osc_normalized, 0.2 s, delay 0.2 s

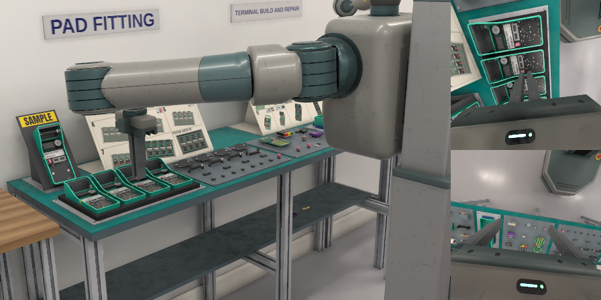R 438 -414 215, 0 0 -100, 0 100 0, 128. L 584 306 61, 0 -1 -100, -100 3 0, 9. Base. Camera -617 1140 572, 69 -66 -30, -70 -72 -1

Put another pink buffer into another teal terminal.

[0.000, 0.000, 0.000, 0.000, 0.000, 0.000, -1.00, 0.020, 0.086, -0.016, 0.000, 0.000, 0.000, 0.88, 0.000, 0.000, 0.000]
